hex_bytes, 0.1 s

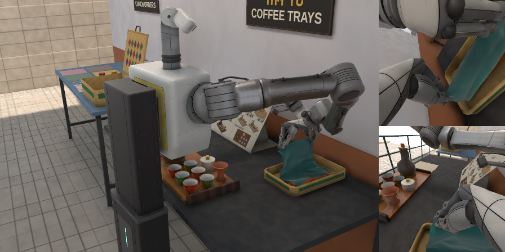R 372 671 1469, -42 89 -21, -45 0 89, 0, tips 18 45 135, 26 52 135, 6 51 136, -11 51 132. L 530 681 1573, 37 91 18, -44 0 90, 0, tips 17 -44 136, 25 -54 136, 7 -52 136, -11 -51 131. Base. Camera 828, -1 36 93, 100 4 0

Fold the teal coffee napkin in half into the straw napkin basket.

8057F47FA800800800FFF8008008008008008008008008008008008007F78077F2800800800FFF800800800800800800800800800800800800800800800
